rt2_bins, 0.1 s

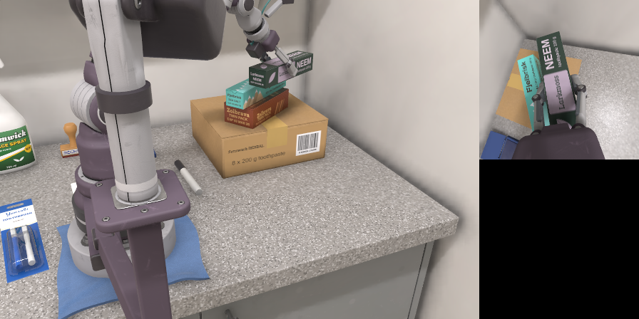R 365 167 220, 59 30 -75, 46 -89 1, 41. Camera -26 -608 471, 32 82 -47, 93 -37 -1

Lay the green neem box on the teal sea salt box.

0 123 136 126 128 128 133 176
